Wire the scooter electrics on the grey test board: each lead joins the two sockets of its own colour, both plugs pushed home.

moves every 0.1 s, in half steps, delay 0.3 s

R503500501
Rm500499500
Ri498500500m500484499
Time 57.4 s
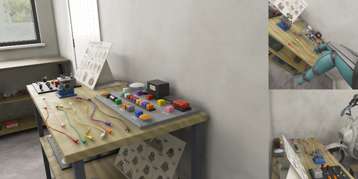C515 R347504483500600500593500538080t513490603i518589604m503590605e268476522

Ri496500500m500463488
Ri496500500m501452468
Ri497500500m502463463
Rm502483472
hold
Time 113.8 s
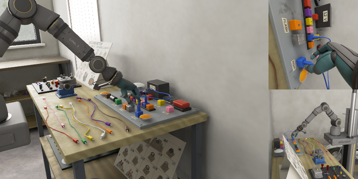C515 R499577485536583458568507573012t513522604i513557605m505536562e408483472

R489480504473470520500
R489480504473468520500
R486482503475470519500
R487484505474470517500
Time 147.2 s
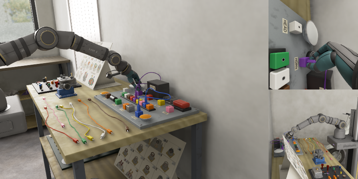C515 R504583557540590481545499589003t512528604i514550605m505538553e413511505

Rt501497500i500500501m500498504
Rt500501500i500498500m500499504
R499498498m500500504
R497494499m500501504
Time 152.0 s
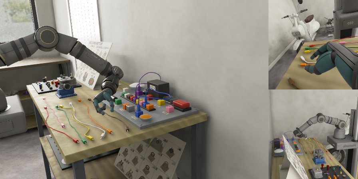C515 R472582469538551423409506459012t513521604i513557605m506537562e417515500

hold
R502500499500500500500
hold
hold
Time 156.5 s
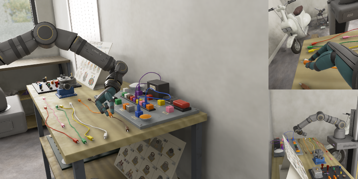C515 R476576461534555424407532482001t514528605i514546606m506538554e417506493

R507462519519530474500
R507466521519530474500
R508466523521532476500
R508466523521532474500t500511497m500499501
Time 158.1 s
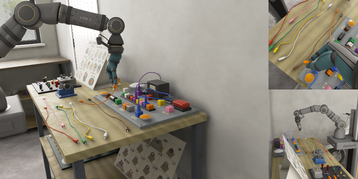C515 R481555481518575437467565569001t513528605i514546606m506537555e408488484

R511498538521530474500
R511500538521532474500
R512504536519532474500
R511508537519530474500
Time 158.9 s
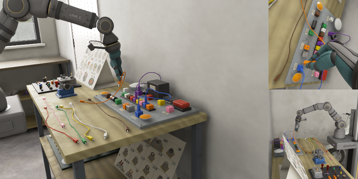C515 R485555496522584449519547586001t513528605i514546606m506537555e400481484

R507526527521530474500
R507528525519530474500
R505532521519530474500
R504534518519530474500t500511497i502489496
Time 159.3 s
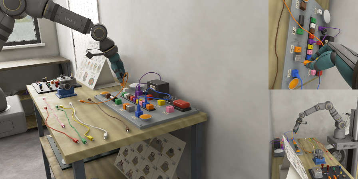C515 R487560502526586456543531585001t513528605i514546606m506537555e396479485

R505536513519530474500
R504538511517528477500
R503536508515522482500
R501534504510516486500
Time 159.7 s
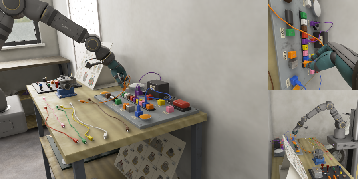C515 R488566506532586460563512577001t512528605i515546606m506537555e395479489

R500528500
R500520500
hold
hold
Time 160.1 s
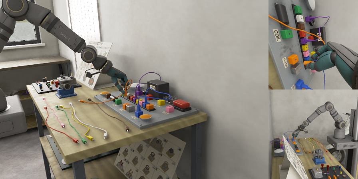C515 R489572507535586463572500569001t511528605i515546606m506537555e396481492

hold
R500506500505500496500t503511497
R499510503512500492500
R497514503516500490500e523496450
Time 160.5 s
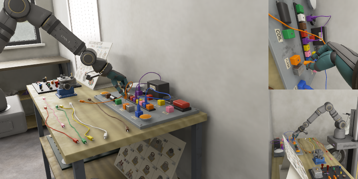C515 R488574507536586463572500569001t511528605i515546606m506537555e396481492

R499510503514500491500
R503508501509500495500
R504508501
R504506501
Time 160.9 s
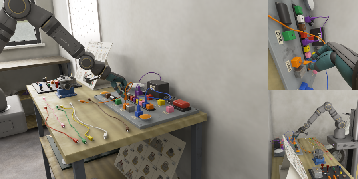C515 R488576508540586470572491568001t512528605i515546606m506537555e400481485

R503506497
R501506497
R500508500
hold
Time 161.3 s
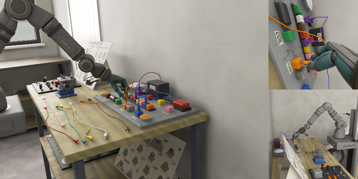C515 R489577508541587471572489568001t512528605i515546606m506537555e401482484

R500506500t504512497i501489496
Rt505514496i501487495m500501499
Rt505515496i501486495
Rt505516495i502484494m500501498
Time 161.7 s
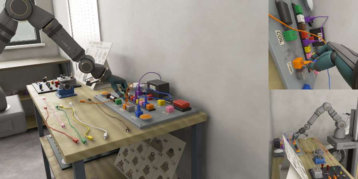C515 R489578508541586471572489568001t511528605i515546606m506537555e402482484

R500504500t505522492i504478491m500500499
R498510501t506530486i506470484
R497516499t506532485i506469483
R497518499
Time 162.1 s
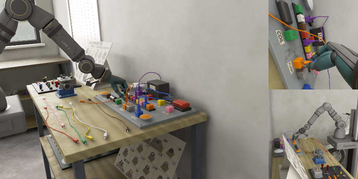C515 R489578508541586471572489568001t512529605i514545606m506538553e402482484

R499518496i506470483
R499520496
R501522496
R501520496
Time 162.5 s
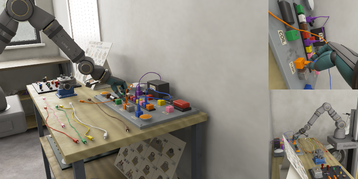C515 R488580508542586471572488569000t510529605i514545606m506538553e403483484

R498520494t510532484
R500522494501500502500
R500522494
R500522494t507530486m500500499
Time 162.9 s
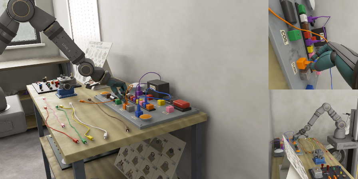C515 R488581508542586471572488569000t509530605i514545606m506538553e404483484

hold
R503518497
R506512500
R506504500
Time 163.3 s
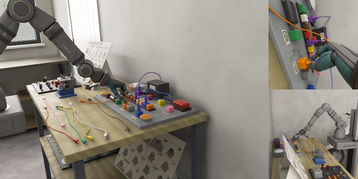C515 R488582508542586472572487569000t507531604i514546606m506538553e404484483

R504500499
hold
R504502499
hold
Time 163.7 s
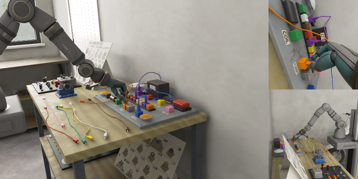C515 R488582508541587472572488568000t507530604i514545606m506538552e404484484

hold
Rt506519493i503481492
Rt501503499i500497499
Rt500499500i500501500
Rt500499500i500501500
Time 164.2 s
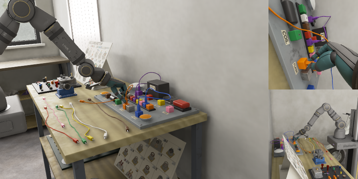C515 R488582508541587472572488568000t507530604i514545606m506538552e404484484

Rt501499500i500502500
Rt501498500i500502500
Rt503494499i499508499m500499503
Rt505490500i499511499
Rt504494500i499509499m500499507
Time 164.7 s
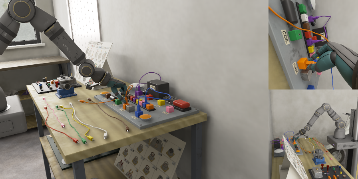C515 R489582508541587472572488568003t507527605i514548606m506538552e404484484

Rt503499500i499504500m500500504
Rm500500505
Rm500500502
Rt501501500
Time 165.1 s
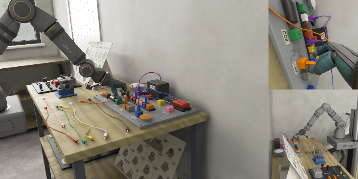C515 R489582508541587472572488568014t511520605i513557605m506536557e404484484

Rm500500502
R500498500
R498494501
R493484505501500502500
R484468510504498505500
R478454516509496514500
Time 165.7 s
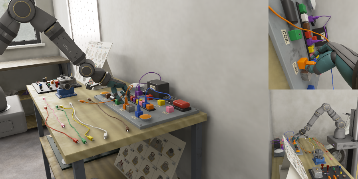C515 R489582508541587472572488569012t513522604i513557606m506536561e404484484

R471448521515494524500
R468450524520490533500
R464454525523490536500
R463458528523490536500
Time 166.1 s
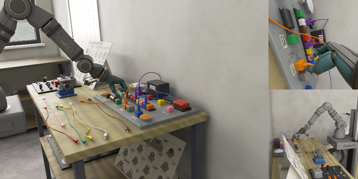C515 R485576511537590475571490569012t513522604i513557606m506536562e399479481

R458464532523490536500
R455472535526488538500
R454480537526488538500
R454486537526488538500e511508482
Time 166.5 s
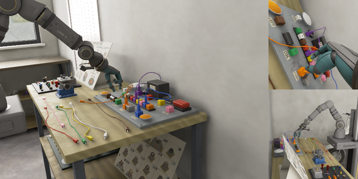C515 R477568516516598490569496573012t513522604i513557606m506536562e397476471

R452492538523490536500e514510487
R452500538524490538500e521514486
R452506538524490538500
R454512537526488538500
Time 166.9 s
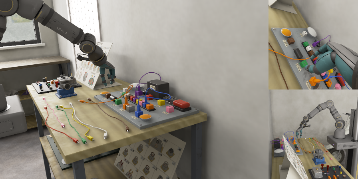C515 R467564523492600506563500577012t513522604i513557606m506536562e398477466

R453516535525490536500
R453522535525490536500
R455528535523490536500
R457534534523488536500
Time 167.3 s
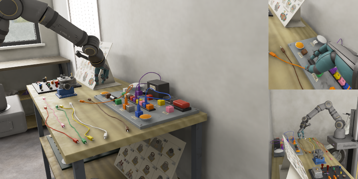C515 R457565531468593519557503582012t513522604i513557606m506536562e404482463

R459540533523488536500
R462546530523490536500
R465550527523490536500
R469554521523490534500
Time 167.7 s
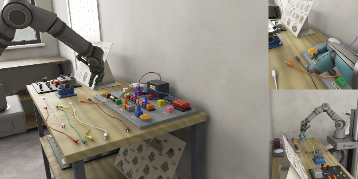C515 R448570538445578529551503586012t513522604i513557606m506536562e413491461

R476554517521492531500
R483548512515494524500
R490534508509496514500
R493520505
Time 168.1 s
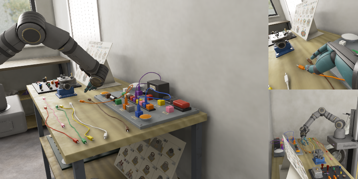C515 R441579543427558535544501590012t513522604i513557606m506536562e422506461

R496510501
hold
hold
hold
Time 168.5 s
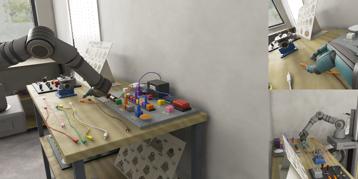C515 R439585544421550536542500591012t513522604i513557606m506536562e425513461

R495502504500504500500
R488506508500510500500
R476516517500518500500
R469524521500524500500
R472530518500524500500
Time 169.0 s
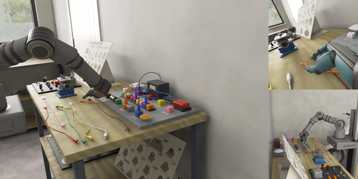C515 R438586545422550538543500590012t513522604i513557606m506536562e424513461

R482530510498518501500
R492522503498510501500
R496512501500504500500
R500504500
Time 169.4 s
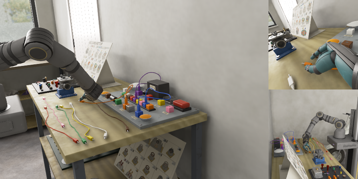C515 R433590549428550548555500583012t513522604i513557606m506536562e424515456

hold
hold
Rt500502500i500496500
Rt499504500i500494500
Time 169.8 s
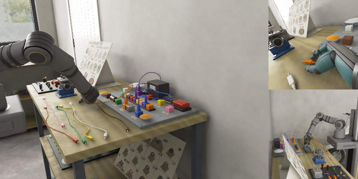C515 R433592549429550550558500581012t513522604i513557606m506536562e425516455

hold
Rt499504500i500493499
Rt500504500i501493500
Rt500504500
Rt499504500i501494500
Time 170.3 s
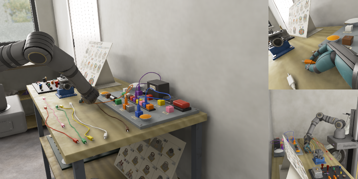C515 R432592549429550550558500581006t513525604i513551606m506536562e425516455

Rt499502500i500496499
Rt499507498i501492497m500500499
Rt500512495i502487494m500500497
Rt500514495i502486494
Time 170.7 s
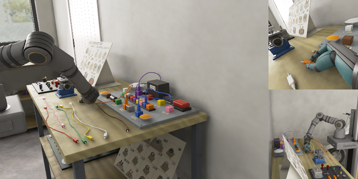C515 R433592549429550550558500581002t514527605i514547606m506536562e425516455

Rt500512496i502489496m500500497
Rt499507498i501494498m500500497
Rt499506498i501495498
Rm500500497
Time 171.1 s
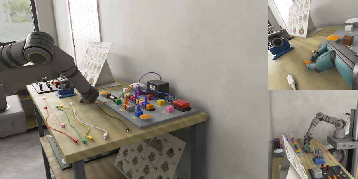C515 R432593549429550550558500582001t514528604i514546605m506536559e425516455

hold
R500496500m500501498
R502490499
R504474499499500498500
R505450496496500495500
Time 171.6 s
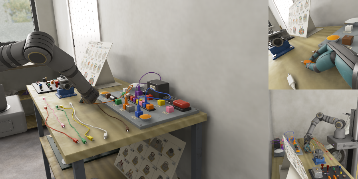C515 R432593549429550550558500582001t514528604i514546605m506537555e424516455

R511424494489500487500
R519398489481500477500t501506498i501493498
R530384483479500469500t501508498i501492497
R538382476476500468500t502509498i502491497m500500499
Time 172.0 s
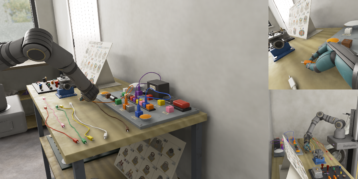C515 R433586549431552549558500581001t513528604i514547605m506537554e422508455

R549386470476500466500t502510497i502489496
R556390466476500466500t502512496i502488495
R565398461476500466500t501513496i502487495m500500499
R572408456474500467500
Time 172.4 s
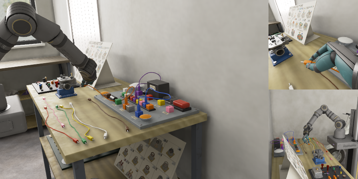C515 R440566545443571541558500581001t513528604i514546605m506538554e407485459

R580418451474500467500t501511497i502489496
R588428448476500466500t500506498i500493497
R592442442476500466500t501505499i500494498
R596454441476500466500m500500501
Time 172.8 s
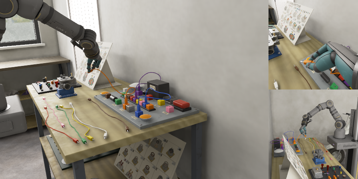C515 R453548537461588528559501581001t513529604i515546606m506538553e396476464

R600468440474500467500t501507498i501493498
R602482439474500467500t501509497i501492497
R601498437476500466500t501510496i501490496m500500499
R601514437475500464500t501511496i502489495
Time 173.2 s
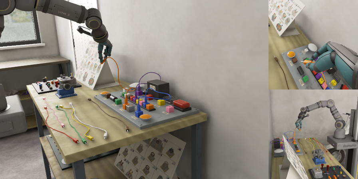C515 R471537526482598513559500581001t514528605i514547606m506537553e397477466

R598532441475502464500t501512496i502488495
R595548444475500464500t501513496i502487495
R586566449476500466500
R575584453476500466500
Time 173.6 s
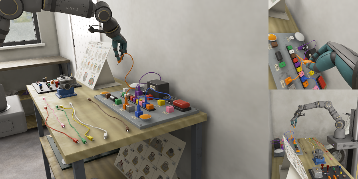C515 R491538514504600496559501581001t514528604i514546605m506538553e404481467

R561600462475502464500
R545610472475500464500
R530608483479500469500
R516596490485500480500
